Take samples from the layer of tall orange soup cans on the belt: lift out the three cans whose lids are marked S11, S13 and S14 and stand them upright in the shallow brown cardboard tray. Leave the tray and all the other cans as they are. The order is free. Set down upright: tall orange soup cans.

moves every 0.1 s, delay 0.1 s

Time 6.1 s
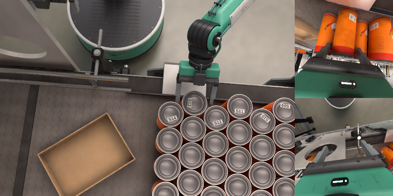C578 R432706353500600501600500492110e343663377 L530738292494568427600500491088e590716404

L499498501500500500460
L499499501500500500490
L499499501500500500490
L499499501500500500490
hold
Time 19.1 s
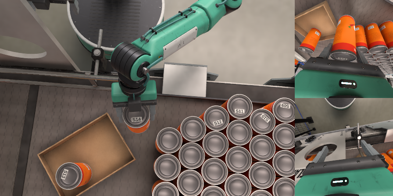C578 R432706353500600501600500492110e343663377 L482721277500588452600500500075e544707364

L446496482500516500500e458490485
L447497479500516500500e455488486
L448496478499516500500e453486487
L450497478499514500500e450484489
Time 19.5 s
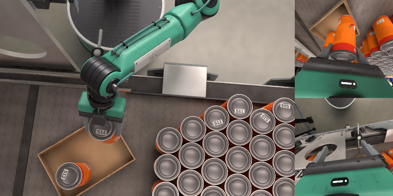C578 R431706353500600501600500491110e343663377 L459721268489588454597500477075e526702358

L455498479500512500500
L467502485499509500500
L481506492499506500500
L494504498
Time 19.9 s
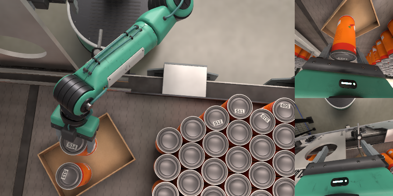C578 R431706353500600501600500492110e343663377 L445723261483588455593500464075e512698356

L500499501
hold
hold
hold
hold
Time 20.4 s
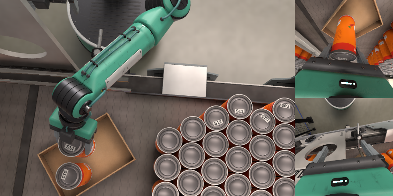C578 R431706353500600501600500491110e342663377 L444725260483588455593500463075e510698356

hold
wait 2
L500509502
L499521502
L499528502
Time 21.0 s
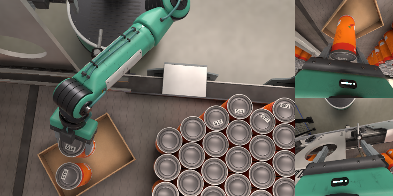C578 R431706353500600501600500492110e342663377 L444728260482588455593500463075e510699356

L500525502
L500518503
L501510503
L501502502
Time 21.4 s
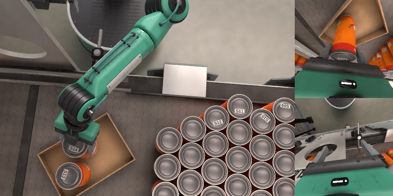C578 R431706353500600501600500492110e342663377 L443739260482588455593500463075e510706357

hold
hold
hold
L501501502500500500516
hold
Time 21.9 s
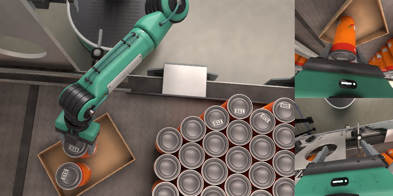C578 R431706353500600501600500492110e342663377 L444739260482588455593500463075e510706358

hold
L500499501
hold
hold
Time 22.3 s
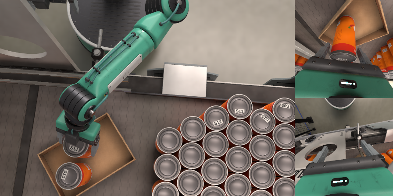C578 R431706353500600501600500492110e343663377 L444739260482588455593500463091e510706358

hold
L501485502
L501471502
L502460502
L507459504500499500500e501477494
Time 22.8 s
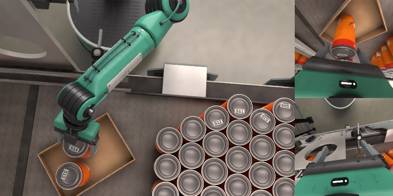C578 R431706353500600501600500492110e343663377 L444734260482588455593500463091e510704357

L523466507501498500500
L539477511501498500500
L550487514501497500500
L554492515500497500500
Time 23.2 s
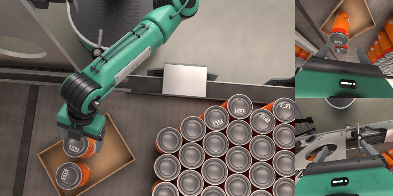C578 R431706353500600501600500492110e342663377 L452720262483588455594500465091e518699356

L555496515500497500500
L555498515501496500500e543507512
L554500516501496500500e542506514
L554500516501496499500e539505515
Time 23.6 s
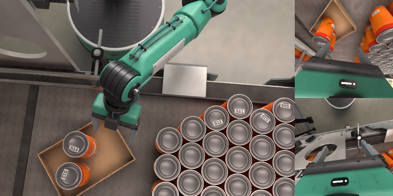C578 R432706353500600501600500491110e342663377 L475718268486588455595500470091e538703361

L555500516501496499500e537504516
L554499515501495500500e536503518
L554499515501495500500
L554500516502496500497
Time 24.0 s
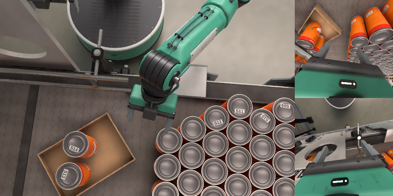C578 R432706353500600501600500492110e342663377 L502718275489588455597500477091e560705371

L554499516501496500497
L553499515501496500500
L553499515501496500500
L553500516501496499500
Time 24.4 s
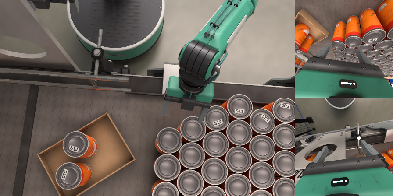C578 R432706353500600501600500492110e342663377 L525718281492589456599500483088e574706381

L553500516501496499500
L553502516501496500500e526495525
L552504515500496500500
L550507515500497500500
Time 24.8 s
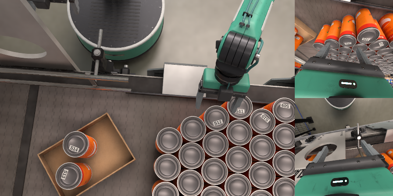C578 R432706353500600501600500492110e342663377 L545719286494590456599500488088e583704389

L540509512501498500500
L528509509
L513505505500499499500
hold
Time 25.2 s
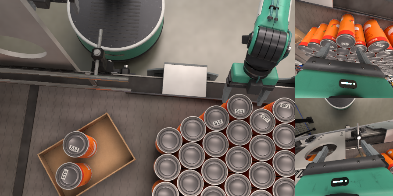C578 R432706353500600501600500492110e342663377 L563723291495590457600501491088e591704399

L499499501
hold
hold
hold
hold
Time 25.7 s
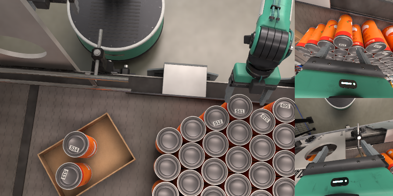C578 R432706353500600501600500492110e342663377 L564724291496590457600500492088e591704400

L498498501
hold
hold
hold
L498511502
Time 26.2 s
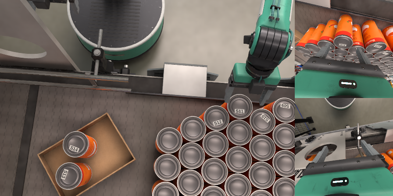C578 R432706353500600501600500492110e342663377 L564724291497590457600500492088e591704400

L498524502
L499529501
L499526499
L498522498
